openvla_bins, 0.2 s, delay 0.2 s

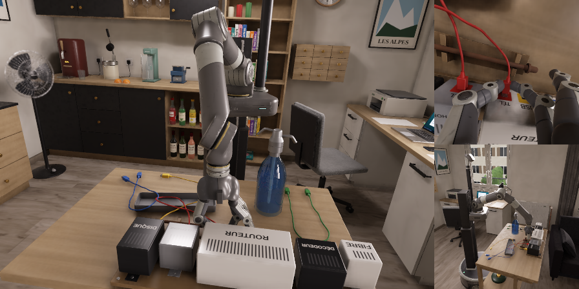R 4 242 766, 0 95 30, 100 -2 5, 10, tips 0 -17 174, 30 95 176, 0 16 177, -30 95 176. Base. Camera 1354, 4 -93 -36

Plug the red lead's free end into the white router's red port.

128 130 124 119 127 129 0 128 128 128 128 128 128 128 128 128 128 128 128 128 128 128
